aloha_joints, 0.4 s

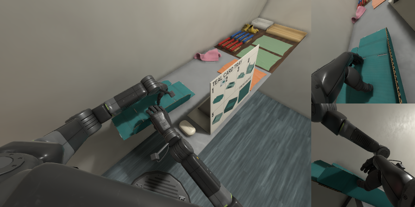R joints 5 12 -51 106 -26 -13 36, 380 126 877, 55 56 -62, 43 44 79, 31, tips 15 23 125, 21 70 125, 4 70 125, -12 71 122, -28 72 109. L joints 42 23 -50 86 24 -65 33, 556 104 817, 2 -1 -100, -97 22 -2, 82, tips 17 2 124, 21 -96 125, 4 -95 125, -12 -97 122, -28 -95 107. Torso joints 328. Base. Head 14 52. Camera 71 19 1411, 58 15 -80, 24 -97 0
[0.725, 0.401, -0.872, 1.495, 0.424, -1.135, 0.576, 0.86, 0.017, 0.002, 0.124, 0.021, -0.096, 0.125, 0.004, -0.095, 0.125, -0.012, -0.097, 0.122, -0.028, -0.095, 0.107, 0.095, 0.216, -0.887, 1.851, -0.446, -0.219, 0.634, 0.33, 0.015, 0.023, 0.125, 0.021, 0.070, 0.125, 0.004, 0.070, 0.125, -0.012, 0.071, 0.122, -0.028, 0.072, 0.109, 0.328, 0.000, 0.000, 0.000, 0.245, 0.909]

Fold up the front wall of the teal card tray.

[0.707, 0.400, -0.877, 1.494, 0.399, -1.116, 0.594, 0.86, 0.023, 0.001, 0.125, 0.021, -0.096, 0.125, 0.004, -0.096, 0.125, -0.012, -0.097, 0.122, -0.028, -0.097, 0.106, 0.035, 0.284, -0.863, 1.920, -0.446, -0.197, 0.635, 0.32, 0.015, 0.024, 0.125, 0.021, 0.070, 0.125, 0.004, 0.070, 0.125, -0.012, 0.071, 0.122, -0.028, 0.072, 0.109, 0.328, 0.000, 0.000, 0.000, 0.246, 0.909]
